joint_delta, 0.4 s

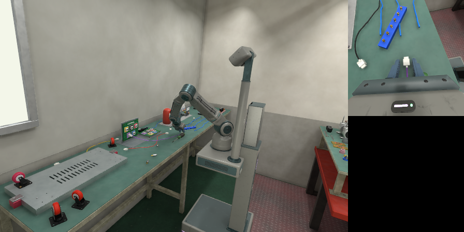R joints -45 46 -54 123 -9 30 -75, 460 -119 22, -6 -65 -76, -99 11 -2, 33. Torso joints 489. Base. Camera -297 1441 658, 46 -84 -28, -87 -49 6

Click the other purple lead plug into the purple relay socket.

R507509508500503490504500 B500500500
